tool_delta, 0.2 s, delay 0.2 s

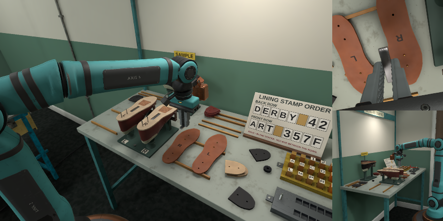R 42 452 636, 1 100 0, -77 1 64, 12. Camera 611, -4 52 85, 100 7 0

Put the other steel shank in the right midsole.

R509614471499500495497
